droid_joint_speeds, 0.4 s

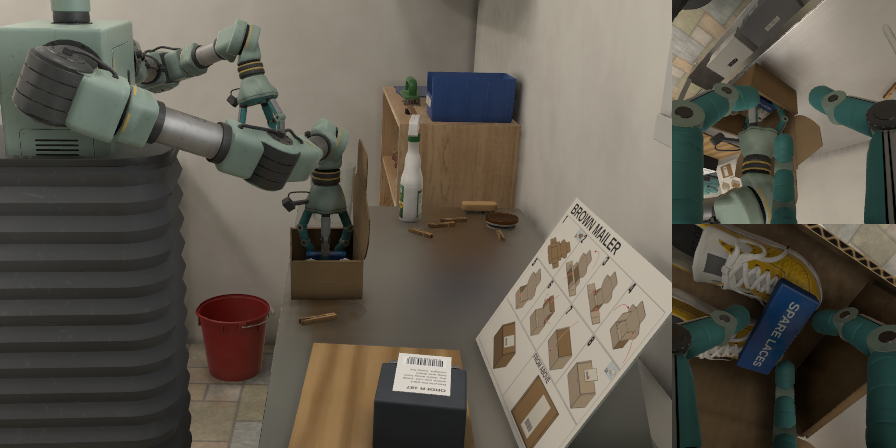R joints 66 -15 -82 56 97 -107 17, 479 165 929, 0 0 -100, 5 100 0, 54, tips 0 -39 147, 28 18 146, -29 18 146. L joints 10 78 6 131 127 -109 -30, 360 370 1125, 24 -25 -94, 30 94 -17, 46, tips 0 31 147, 27 -15 146, -27 -16 147. Torso joints 498. Base. Camera 370 -1429 1487, 8 95 -30, 100 -8 2

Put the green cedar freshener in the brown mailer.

[0.04, 0.01, 0.01, 0.05, 0.06, -0.05, 0.06, 0.59, 0.000, 0.003, 0.001, 0.000, 0.000, 0.000, 0.000, 0.000, 0.000, 0.00, 0.00, 0.00, 0.00, 0.00, 0.00, 0.00, 0.68, 0.000, 0.000, 0.000, 0.000, 0.000, 0.000, 0.000, 0.000, 0.000, 0.000, 0.000, 0.000, 0.000]
